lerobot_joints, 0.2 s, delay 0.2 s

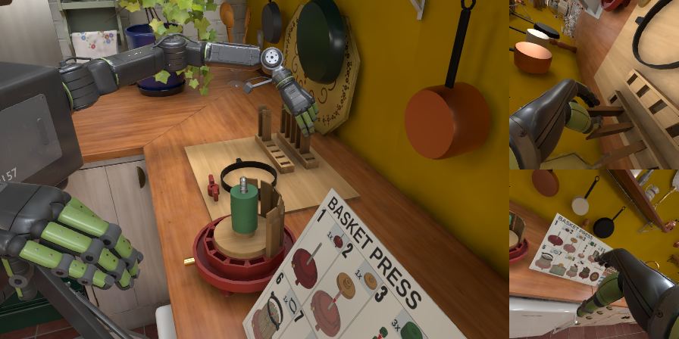R joints 117 76 -88 117 -94 61 -153, 478 -278 1223, 31 11 -94, 89 32 33, 96, tips 15 -12 123, 21 106 124, 4 106 125, -13 107 122, -28 104 102. L joints 103 75 -109 64 130 -52 -89, 542 553 1023, 37 22 -90, -58 82 -3, 21, tips 15 -29 124, 23 -65 126, 7 -65 126, -10 -40 66, -22 -39 60. Torso joints 453. Base. Camera 730 -478 1502, -28 81 -51, 95 32 -1
{"right_j1.pos": 117.4, "right_j2.pos": 76.2, "right_j3.pos": -87.6, "right_j4.pos": 116.7, "right_j5.pos": -93.7, "right_j6.pos": 61.1, "right_j7.pos": -153.4, "right_grip.pos": 100, "right_thumb_x.pos": 14.9, "right_thumb_y.pos": -12.0, "right_thumb_z.pos": 123.1, "right_index_x.pos": 21.1, "right_index_y.pos": 105.6, "right_index_z.pos": 124.2, "right_middle_x.pos": 4.0, "right_middle_y.pos": 106.3, "right_middle_z.pos": 125.3, "right_ring_x.pos": -12.5, "right_ring_y.pos": 106.7, "right_ring_z.pos": 121.6, "right_little_x.pos": -28.1, "right_little_y.pos": 104.4, "right_little_z.pos": 102.2, "left_j1.pos": 102.9, "left_j2.pos": 75.2, "left_j3.pos": -109.5, "left_j4.pos": 63.7, "left_j5.pos": 130.3, "left_j6.pos": -52.0, "left_j7.pos": -88.7, "left_grip.pos": 22, "left_thumb_x.pos": 15.3, "left_thumb_y.pos": -28.9, "left_thumb_z.pos": 124.4, "left_index_x.pos": 23.4, "left_index_y.pos": -65.1, "left_index_z.pos": 125.9, "left_middle_x.pos": 6.6, "left_middle_y.pos": -64.8, "left_middle_z.pos": 125.7, "left_ring_x.pos": -9.9, "left_ring_y.pos": -40.4, "left_ring_z.pos": 66.1, "left_little_x.pos": -21.6, "left_little_y.pos": -39.1, "left_little_z.pos": 59.6, "t1.pos": 452.6, "forward.pos": 0.0, "left.pos": 0.0, "turn_left.pos": 0.0}

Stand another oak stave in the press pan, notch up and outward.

{"right_j1.pos": 117.4, "right_j2.pos": 76.3, "right_j3.pos": -87.6, "right_j4.pos": 116.7, "right_j5.pos": -93.7, "right_j6.pos": 61.1, "right_j7.pos": -153.4, "right_grip.pos": 100, "right_thumb_x.pos": 14.9, "right_thumb_y.pos": -12.0, "right_thumb_z.pos": 123.1, "right_index_x.pos": 21.1, "right_index_y.pos": 105.6, "right_index_z.pos": 124.2, "right_middle_x.pos": 3.9, "right_middle_y.pos": 106.3, "right_middle_z.pos": 125.3, "right_ring_x.pos": -12.6, "right_ring_y.pos": 106.7, "right_ring_z.pos": 121.6, "right_little_x.pos": -28.2, "right_little_y.pos": 104.3, "right_little_z.pos": 102.2, "left_j1.pos": 102.9, "left_j2.pos": 75.2, "left_j3.pos": -109.5, "left_j4.pos": 63.7, "left_j5.pos": 130.3, "left_j6.pos": -52.0, "left_j7.pos": -88.7, "left_grip.pos": 8, "left_thumb_x.pos": 15.4, "left_thumb_y.pos": -34.9, "left_thumb_z.pos": 124.4, "left_index_x.pos": 23.4, "left_index_y.pos": -55.9, "left_index_z.pos": 125.5, "left_middle_x.pos": 6.6, "left_middle_y.pos": -57.1, "left_middle_z.pos": 125.2, "left_ring_x.pos": -9.9, "left_ring_y.pos": -40.5, "left_ring_z.pos": 65.6, "left_little_x.pos": -21.4, "left_little_y.pos": -39.1, "left_little_z.pos": 59.6, "t1.pos": 452.6, "forward.pos": 0.0, "left.pos": 0.1, "turn_left.pos": 0.0}
